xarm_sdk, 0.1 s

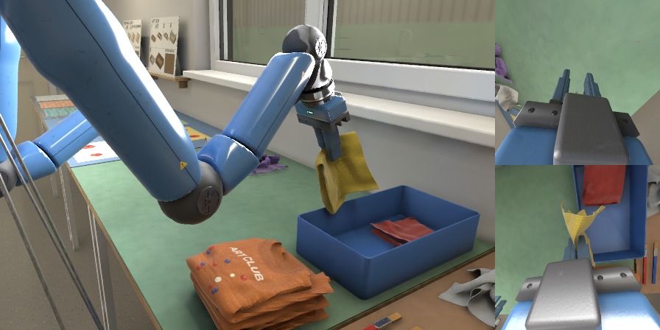R 594 -136 982, 40 2 -92, 1 -100 -2, 6. L 362 281 847, 34 0 -94, -94 0 -34, 30. Base. Camera 41 -688 1209, 51 80 -32, 84 -54 0
right.set_servo_cartesian([594.3, -135.9, 982.0, -178.9, -23.6, 0.0])
right.set_gripper_position(58)
left.set_servo_cartesian([362.4, 281.3, 846.7, -160.2, -0.2, -90.1])
left.set_gripper_position(271)
base.move(0.0, 0.0, 0.0)

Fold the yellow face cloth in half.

right.set_servo_cartesian([594.0, -114.3, 982.3, -178.8, -23.7, 0.0])
right.set_gripper_position(36)
left.set_servo_cartesian([362.4, 281.4, 846.7, -160.2, -0.2, -90.1])
base.move(-0.1, 0.0, 0.0)
